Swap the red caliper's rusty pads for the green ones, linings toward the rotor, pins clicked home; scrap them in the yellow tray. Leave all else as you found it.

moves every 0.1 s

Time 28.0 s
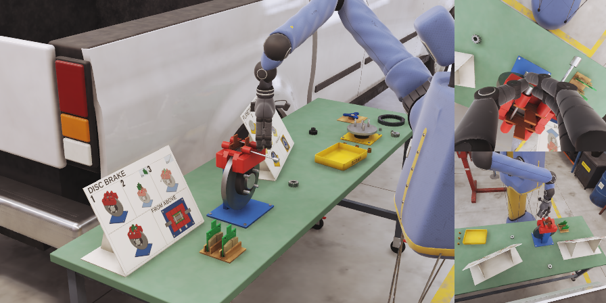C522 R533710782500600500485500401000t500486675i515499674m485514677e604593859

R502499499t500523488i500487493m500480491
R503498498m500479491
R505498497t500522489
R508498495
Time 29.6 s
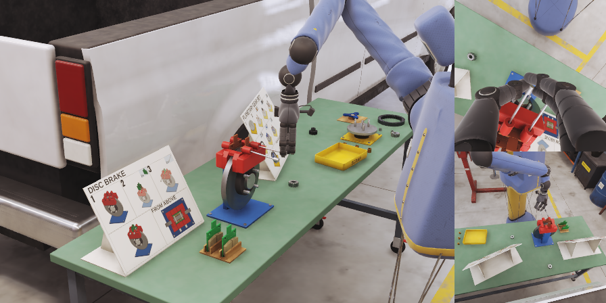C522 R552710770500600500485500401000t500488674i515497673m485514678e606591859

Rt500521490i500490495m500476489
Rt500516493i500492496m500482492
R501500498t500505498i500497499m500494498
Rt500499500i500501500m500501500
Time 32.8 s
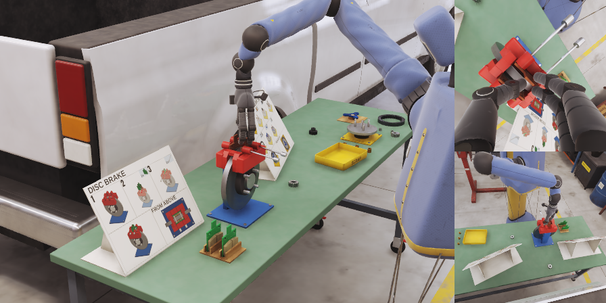C522 R515703783501599486520486403009t500482676i515515678m485513679e600598860

R501499499t500504500i500495500m500494499
Rt500504500i500495500m500495499
Rt500504500i500495500
Rt500504500i500495500m500498500
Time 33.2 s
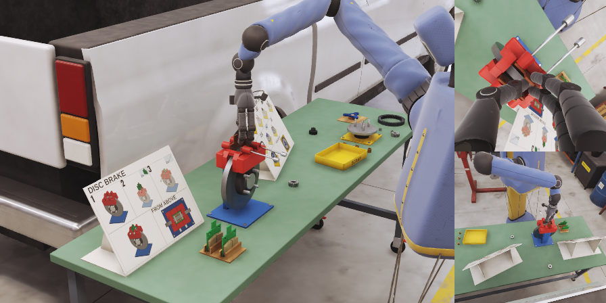C522 R515704783501599486520486403000t500487676i515510678m485508678e600598861

Rt500504500
Rt500501500i500499499m500501500
Rt500509496i500492496m500493497
R501499499t500519490i500484492m500486493
Rt500525485i500479489m500481490
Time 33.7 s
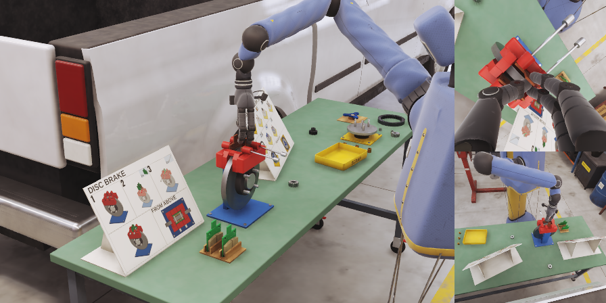C522 R515704783501599486520486403000t500492675i515508678m485502676e600598861

Rt500522487i500479489
R501494499i500478489
R499486499
R499476498
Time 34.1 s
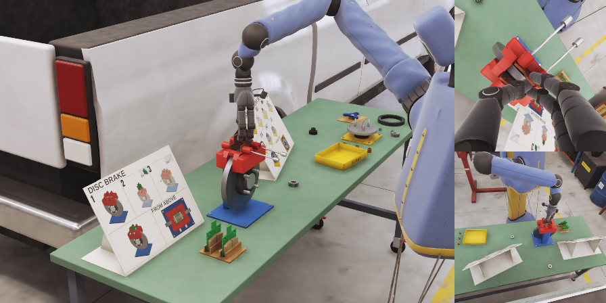C522 R515701783501599486520486403000t500492674i515507678m485501675e601598860

R499469498
R500463498e507485494
R500462499e508483493
R500464499e506485493
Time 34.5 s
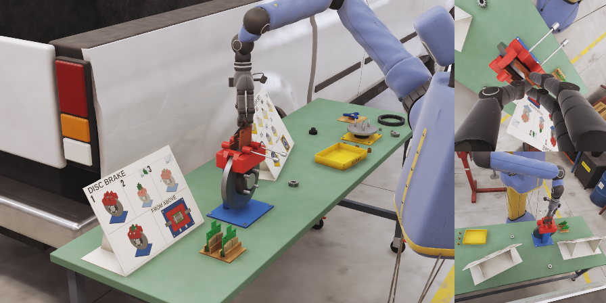C522 R514688783501599486520486403000t500492674i515507678m485501675e604592858

R501471499e504489495
R501480499e503493497
Re501497498
R501496499
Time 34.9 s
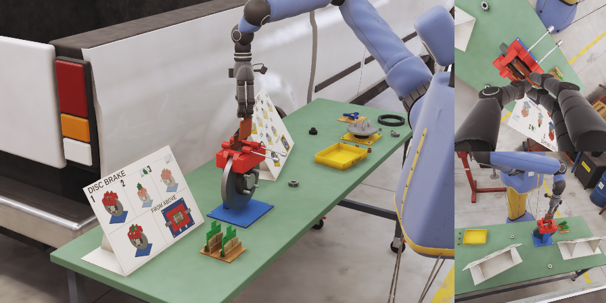C522 R514680783501599486520486403000t500492674i515507678m485501675e606588856

hold
R501497498
B499501497
B497506486
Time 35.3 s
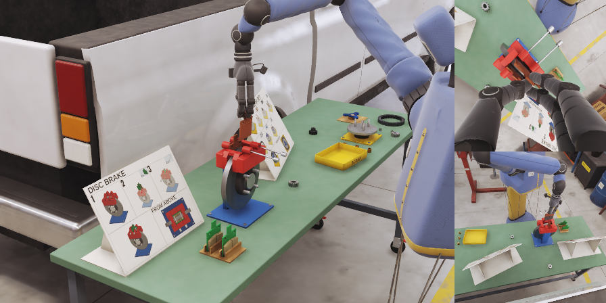C522 R515680784501599486519486403000t500492674i515507678m485501675e606588856

B495512472
B492518457
B490523446
B488527435
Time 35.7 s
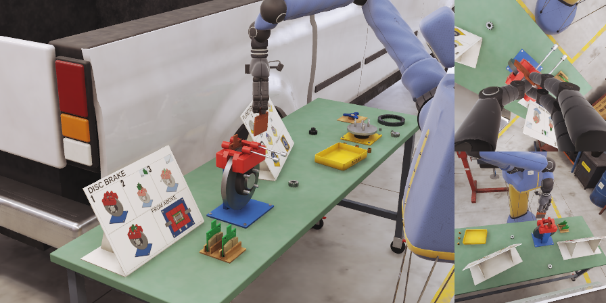C522 R531680796499599486506486401000t500492674i515507678m485501675e627587856

B487530428
B487531425
B487531426
B487530429
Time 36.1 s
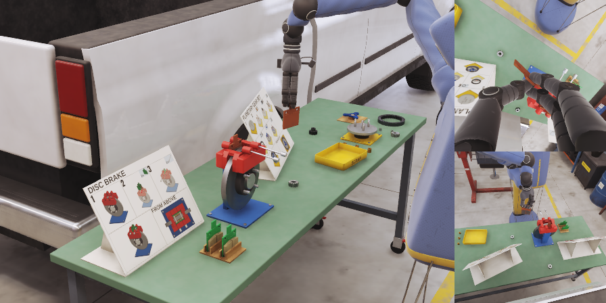C522 R556680810497599486487486402000t500492674i515507678m485501675e666588849

Rt500520489i500477488m500486493 B488527437
B490522447
B492516460
B495511474
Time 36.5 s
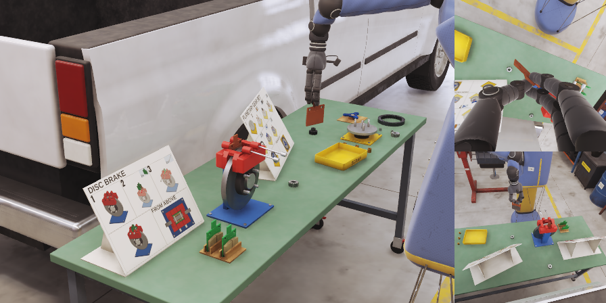C522 R579680817494599487472486405000t500492675i515507677m485501675e693588839

hold
hold
hold
hold
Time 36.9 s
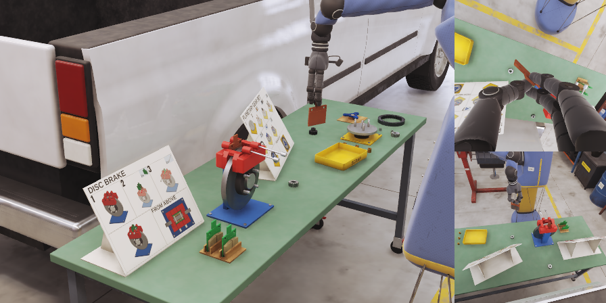C522 R581680819494599487470486406000t500492675i515507677m485501675e696588837

hold
R501497497
hold
hold
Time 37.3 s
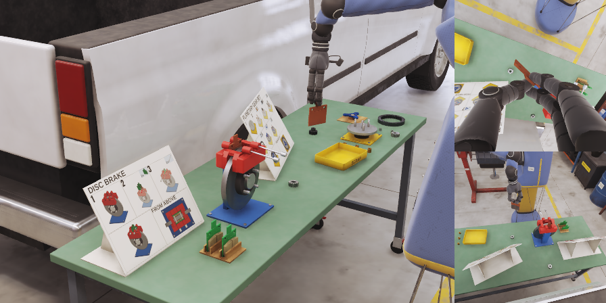C522 R581680818494599487470486406000t500492675i515507677m485501675e696588837

hold
hold
R502499500501501500500
R507506509504503502500
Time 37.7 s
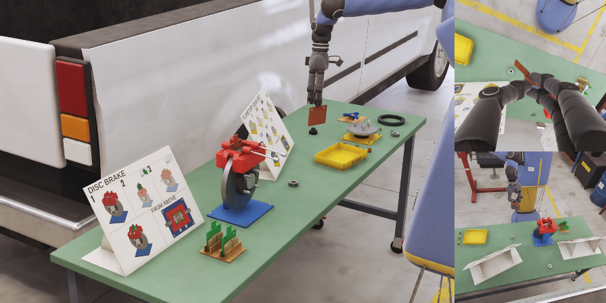C522 R581680819494599488469487406000t500492675i515507677m485501675e696588838

R513514520507506503500
R519522530510510504500
R521526535513512505500e529519511
R522528537514512506500e529519510
